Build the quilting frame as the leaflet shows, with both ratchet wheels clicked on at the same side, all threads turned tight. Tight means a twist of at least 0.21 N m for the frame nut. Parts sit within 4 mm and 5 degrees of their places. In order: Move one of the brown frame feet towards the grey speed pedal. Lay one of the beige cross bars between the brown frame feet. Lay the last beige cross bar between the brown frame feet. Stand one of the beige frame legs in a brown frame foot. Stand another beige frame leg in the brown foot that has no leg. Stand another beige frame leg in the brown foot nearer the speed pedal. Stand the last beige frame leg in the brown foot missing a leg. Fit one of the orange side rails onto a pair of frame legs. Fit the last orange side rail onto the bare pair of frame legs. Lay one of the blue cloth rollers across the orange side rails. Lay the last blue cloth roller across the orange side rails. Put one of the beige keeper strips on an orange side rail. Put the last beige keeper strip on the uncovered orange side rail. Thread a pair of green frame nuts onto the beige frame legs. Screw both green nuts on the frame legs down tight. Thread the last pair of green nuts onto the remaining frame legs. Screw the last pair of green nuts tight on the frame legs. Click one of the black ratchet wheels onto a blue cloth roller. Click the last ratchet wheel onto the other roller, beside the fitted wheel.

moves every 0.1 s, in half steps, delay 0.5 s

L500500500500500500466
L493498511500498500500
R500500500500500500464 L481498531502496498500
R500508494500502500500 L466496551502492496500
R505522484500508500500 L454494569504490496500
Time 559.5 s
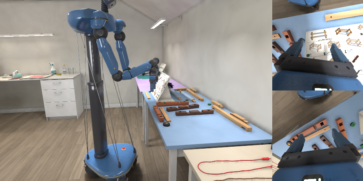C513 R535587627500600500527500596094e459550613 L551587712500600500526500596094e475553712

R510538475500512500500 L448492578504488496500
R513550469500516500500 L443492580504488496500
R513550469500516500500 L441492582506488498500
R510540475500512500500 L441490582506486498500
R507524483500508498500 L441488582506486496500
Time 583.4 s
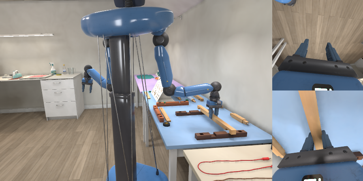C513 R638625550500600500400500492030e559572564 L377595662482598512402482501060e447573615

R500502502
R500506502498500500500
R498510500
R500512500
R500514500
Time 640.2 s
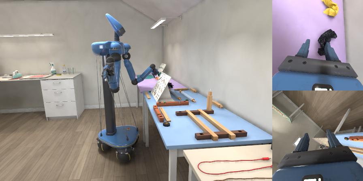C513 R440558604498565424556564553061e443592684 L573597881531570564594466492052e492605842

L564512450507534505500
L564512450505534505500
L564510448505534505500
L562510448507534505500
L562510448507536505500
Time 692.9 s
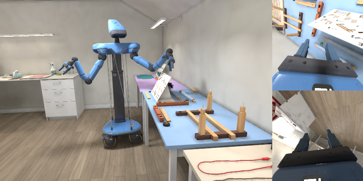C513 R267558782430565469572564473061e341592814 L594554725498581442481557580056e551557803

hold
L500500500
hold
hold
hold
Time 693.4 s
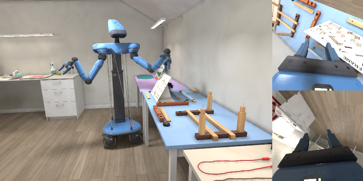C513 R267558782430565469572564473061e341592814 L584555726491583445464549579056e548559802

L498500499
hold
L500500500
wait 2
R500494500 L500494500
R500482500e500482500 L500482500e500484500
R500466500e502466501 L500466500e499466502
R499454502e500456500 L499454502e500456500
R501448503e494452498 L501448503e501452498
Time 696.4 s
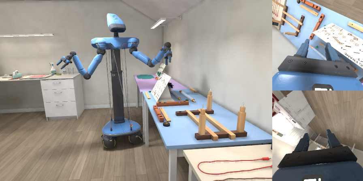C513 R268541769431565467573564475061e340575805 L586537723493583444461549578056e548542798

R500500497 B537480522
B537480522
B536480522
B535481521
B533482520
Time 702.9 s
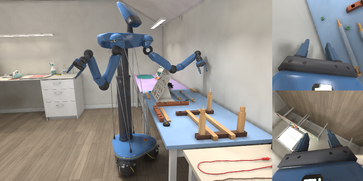C513 R376541576455565439576564511061e424575641 L681565721512582444416539539056e605556754

L491550589504490513500
L488548593506490513500
L487546594506488513500
L485544595509488513500
L483542596512486514500
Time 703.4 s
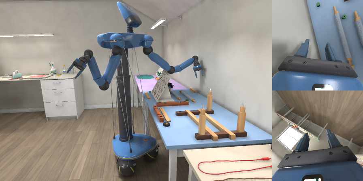C513 R376541577455565439576564511061e424575641 L680579746508583445410529531056e602559766

L483544596516484514500
L487548594518482513500
L491552594521480510500
L497552593522478509500
L511546584523478506500
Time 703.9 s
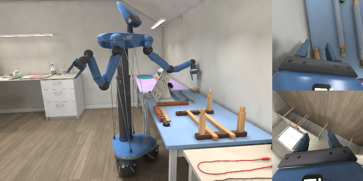C513 R376541577455565439576564511061e424575641 L676593772502587450404516523056e600558776

L523540573524478504500
L524528553521484503500
L520516535516488501500
L513508516
L505502506504498500500
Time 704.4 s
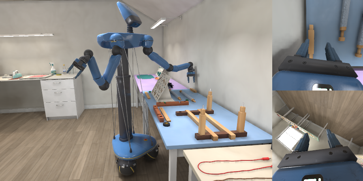C513 R376541577455565439576564511061e424575641 L674607798500594466400502505056e600555785

L503498501
hold
hold
hold
L501504497
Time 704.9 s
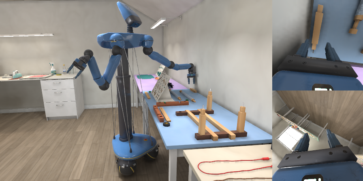C513 R376541577455565439576564511061e424575641 L678613809501598480400500494056e605546788

L500506496
L498506496
L499504498
hold
hold
hold
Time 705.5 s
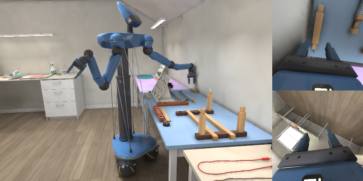C513 R376541577455565439576564511061e424575641 L679613808501598480400500494056e605546788

R500504500 L500504500
R500518500e500518500 L500516500e498520501
R500534500e499536498 L500534500e497540499
R500544500e500544500 L499546498e498546501
R500548500e503546505 L500548500e501540502
R500548500e505546506 L500548500e501538502
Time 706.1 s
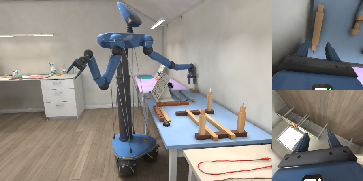C513 R376541577455565439576564511061e424575641 L679614808501598480400500494056e605546787

R500540500e500540500 L501542502e500540500
R500526500e493532490 L501526502e497544499
hold
hold
R498500501
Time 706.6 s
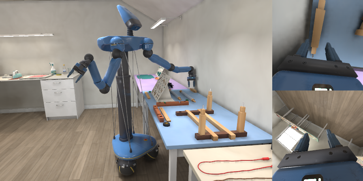C513 R376551577455565439576564511061e425584641 L678624808501598480400500494056e605555787

hold
hold
L500508500
L499514503
L499516503
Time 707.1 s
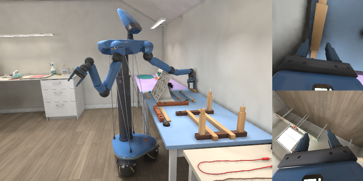C513 R376557576455565439576564511061e424591640 L679630808501598481400500494056e605562787

L499514503
L498510501
L500504500
hold
L500498500500500500460
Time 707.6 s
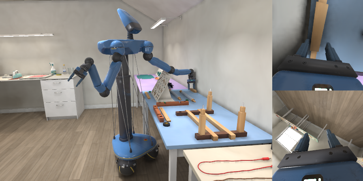C513 R376557577455565439576564511061e424591641 L678631808501598480400500494056e605561788

L500498500500500500460
L500500500500500500460
hold
hold
L500500500500500500460
L499500498500500500469
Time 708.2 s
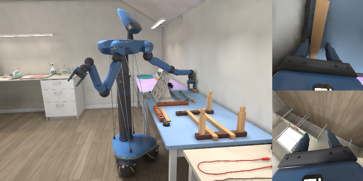C513 R376557577455565439576564511061e424591641 L678633808501598480400500494056e606560788

hold
L500500500
hold
hold
hold
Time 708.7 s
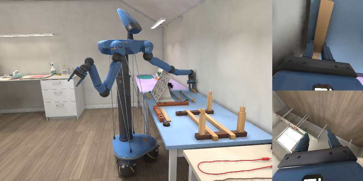C513 R376557577455565439576564511061e424591641 L678634808501598481400500494029e606560788

hold
L500486500
L500474500
L500480500
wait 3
R500496500 L498494501
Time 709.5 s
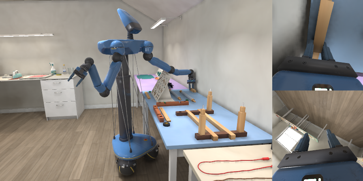C513 R376557577455565439576564511061e424591641 L679632808502598481400500494029e605561788

R500482500e500482500 L498482501e500482500
R500466500e501464502 L500466500e501462502
R498454501e499456498 L500450500e500456500
R498452501e496454496 L497448499e499462498
R499452498e497456495 L500452500e500460500
R499458498e500460500 L500460500e503458501
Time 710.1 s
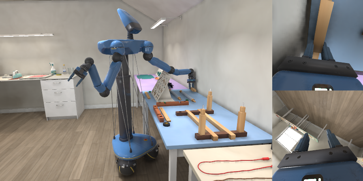C513 R376557577455565439576564511061e424591640 L678630808501598481400500494029e605562788

R500472500e506466508 L500470500e503456501
R500488500e507482510 Le503470501
hold
hold
hold
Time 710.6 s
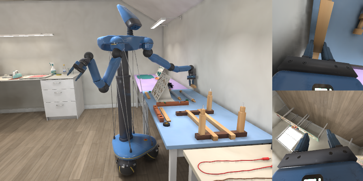C513 R376544577455565439576564511061e423579639 L678618808502598481400500494029e605552788

hold
L484494481502506504500
L470488462506512508500
L465480439510516511500
L471470420513518512500
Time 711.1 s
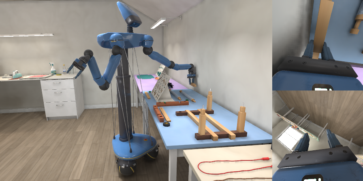C513 R376541577455565439576564511061e424575641 L678614808501598481400500494029e605546788

L483468408517520512500
L496470403518520509500
L506476401517518507500
L509482402518516504500
L512484403518516500500
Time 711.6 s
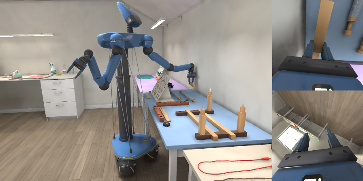C513 R376541577455565439576564511061e424575641 L673612801496599485400496501029e601555781

L512486403519516497500
L512484403519516497500
L512480403518516496500
L512476403518516496500
L512470404518516496500
